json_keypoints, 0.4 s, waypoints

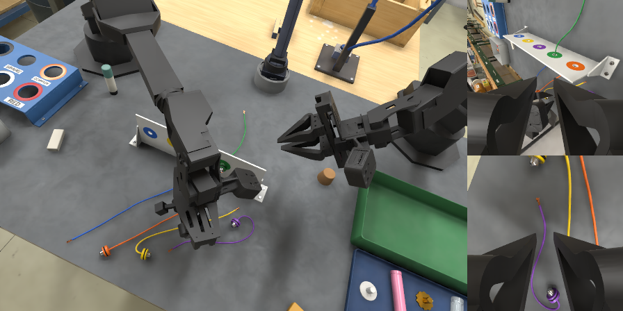R 518 -86 46, 22 1 -98, -83 -52 -19, 18. L 349 44 165, 12 -78 -61, 10 62 -78, 17. Camera 667 -38 565, -55 -1 -84, -23 96 14
{"right": {"points": [491.2, -86.5, 163.1, 533.3, -75.8, 49.7, 501.9, -95.6, 42.5]}, "left": {"points": [334.8, 138.0, 238.3, 350.7, 55.7, 150.3, 347.1, 32.5, 179.3]}}

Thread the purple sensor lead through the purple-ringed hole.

{"right": {"points": [498.0, -83.5, 131.3, 541.2, -72.9, 18.2, 509.7, -92.5, 10.7]}, "left": {"points": [334.8, 137.9, 238.4, 350.6, 55.5, 150.7, 347.0, 32.7, 179.2]}}
